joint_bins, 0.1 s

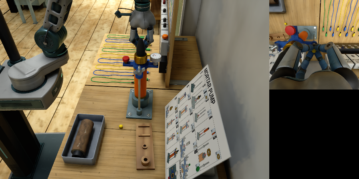R joints -48 57 20 75 0 85 -48, 577 59 292, 0 0 -100, 78 63 0, 10, tips 0 -15 156, 14 0 157, 0 14 156, -14 0 156. Torso joints 575. Base. Camera 542 -793 794, 0 74 -67, 100 -1 -1

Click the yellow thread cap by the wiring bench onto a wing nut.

128 128 128 128 128 128 128 19 128 125 129 132 128 129 128 131 129 125 128 129 128 128 128 128
